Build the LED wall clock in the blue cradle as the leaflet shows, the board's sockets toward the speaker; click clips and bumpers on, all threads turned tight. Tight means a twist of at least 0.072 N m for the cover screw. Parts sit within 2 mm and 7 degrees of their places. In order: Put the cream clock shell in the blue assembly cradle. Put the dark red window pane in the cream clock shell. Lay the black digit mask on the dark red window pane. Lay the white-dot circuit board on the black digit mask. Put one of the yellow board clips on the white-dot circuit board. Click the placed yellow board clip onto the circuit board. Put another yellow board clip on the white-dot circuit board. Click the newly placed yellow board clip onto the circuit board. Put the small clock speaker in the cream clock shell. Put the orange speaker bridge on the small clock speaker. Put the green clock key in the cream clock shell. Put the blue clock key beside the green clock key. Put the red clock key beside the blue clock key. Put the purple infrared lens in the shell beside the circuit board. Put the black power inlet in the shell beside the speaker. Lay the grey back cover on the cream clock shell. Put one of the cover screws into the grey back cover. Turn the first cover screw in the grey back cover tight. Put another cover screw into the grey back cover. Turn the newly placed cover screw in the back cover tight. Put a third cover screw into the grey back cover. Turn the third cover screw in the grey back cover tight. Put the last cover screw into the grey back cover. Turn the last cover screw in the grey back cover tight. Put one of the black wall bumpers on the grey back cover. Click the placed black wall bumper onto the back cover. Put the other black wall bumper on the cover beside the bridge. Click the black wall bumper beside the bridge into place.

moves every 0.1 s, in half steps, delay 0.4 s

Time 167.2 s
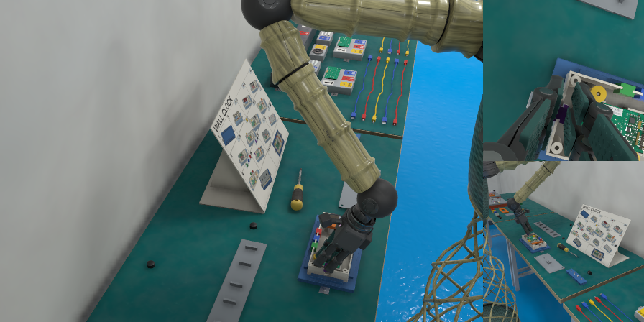C536 R552759508462592511528499596013e514620560

R500514500
R501512499
R501508499500500500510
R500504500500500500509
hold
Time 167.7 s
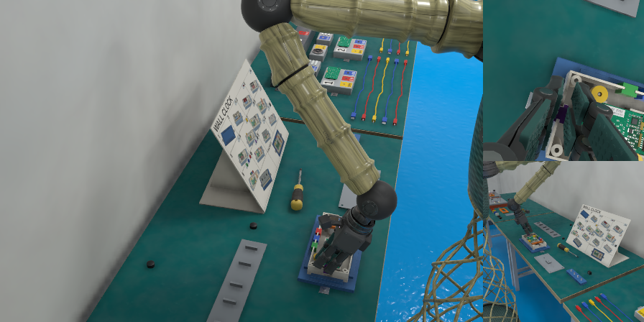C536 R552761508462592511528499596013e514621560

hold
hold
hold
hold
hold
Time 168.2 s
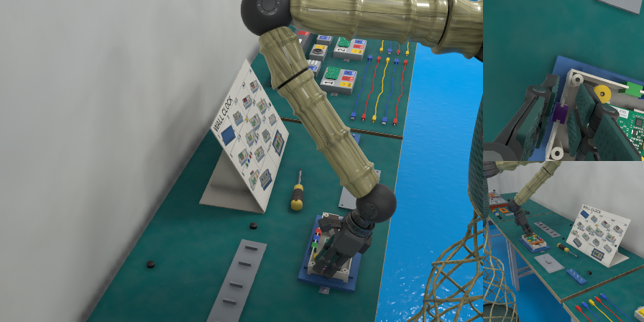C536 R552763508462592511528500596022e514623560

hold
R500486500
R501468499e503474508
R501446499e506454514
R501432501e511438515
R500440500e511442512
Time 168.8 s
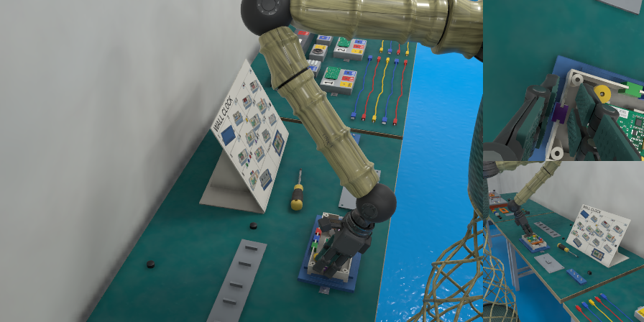C536 R552762508462592511528499596022e514623560

R501460499e507460507
R499480499e504482504
hold
hold
hold
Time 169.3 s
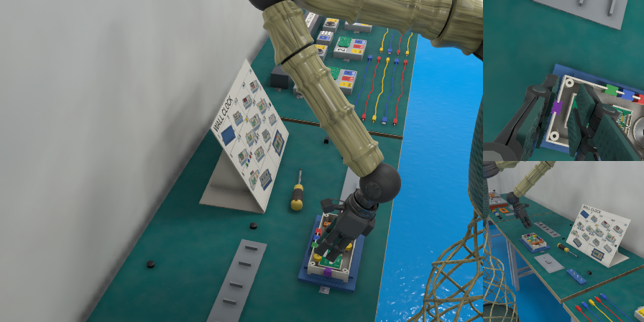C536 R552748508462592511528500596022e516610563

R501500499
B498500492
B493500477
B489500460
R504498504 B485501446
R503498505 B482501436
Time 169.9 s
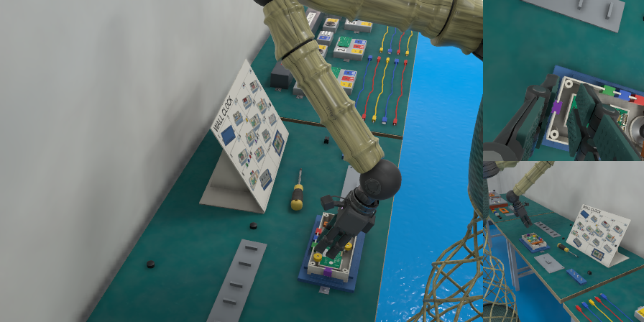C536 R552747508462592511528499596022e516608564

B480501431
B480501429
B481501432
B482501440
B485501451
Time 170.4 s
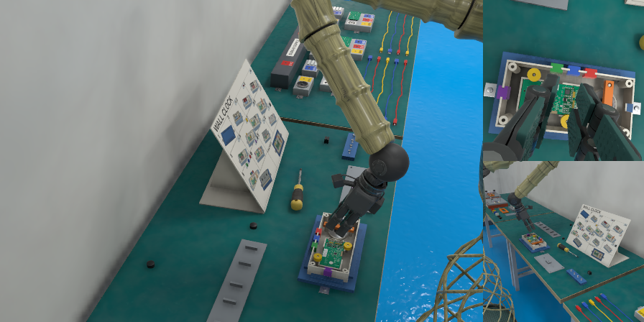C536 R563747530465592518544499590022e534608587

R498500496 B490501466
B495500484
hold
R496502496
hold
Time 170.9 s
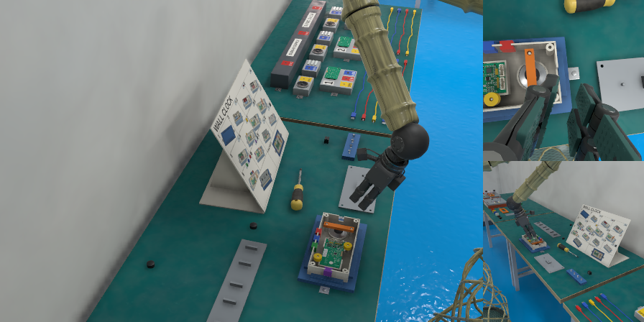C536 R580746552469592525562500579022e568608617

hold
hold
hold
R498500517500506500514
R497500543500512500500
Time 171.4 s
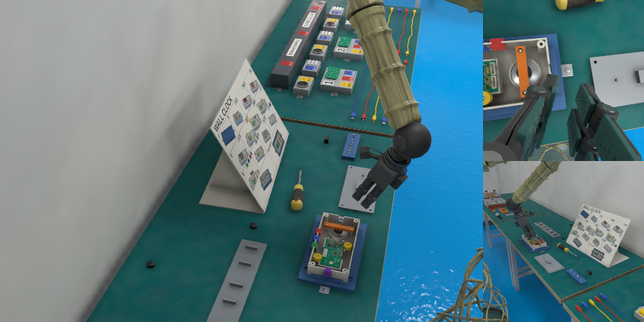C536 R583747554470592526564499577022e572608619

R493500580500524500500e545484567
R491500610500534500500e566482591
R489500627500538500500e582480603
R488500634501540501500e588476600
R488504634501540501500e587482588
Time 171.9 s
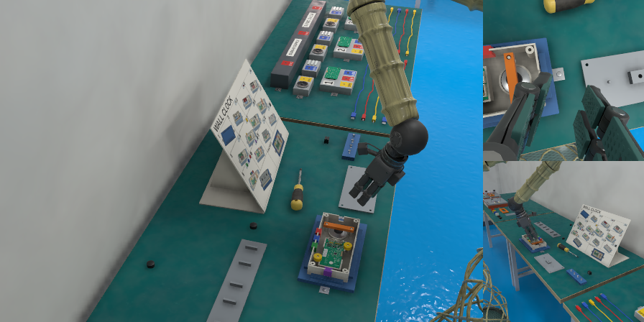C536 R582747560472592528569499572036e574607623

R488510634501542501500e585490579
R489520632500542500500e580500569
R489528635500542500500e573508560
R489532635503540500500e565514553
R489534632503540500500e556516545
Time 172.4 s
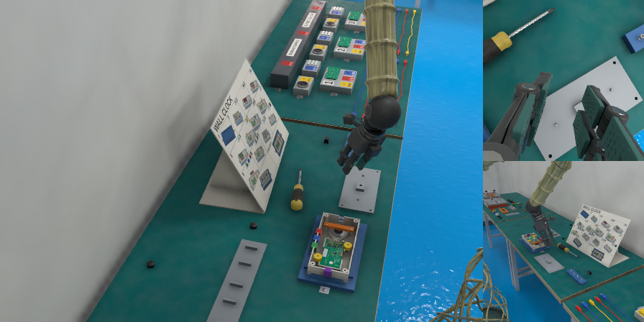C536 R579747591482592535589500546036e596602648

R488534631501542501500e552520538
R488532631501540501500e546522533
R489530627501538501500e540524527
R488524615501536501500e530522521
R492514587503528500500e518518513
